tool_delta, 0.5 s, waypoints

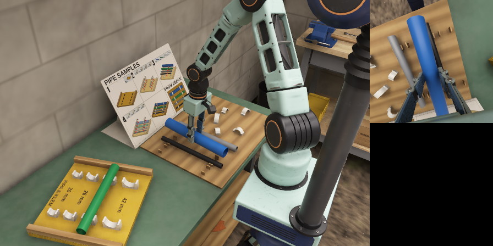R 60 858 1042, -1 100 1, -63 0 -78, 40. Base. Camera 943, 1 61 79, 100 -2 0

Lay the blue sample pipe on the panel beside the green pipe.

R496686481501501561491
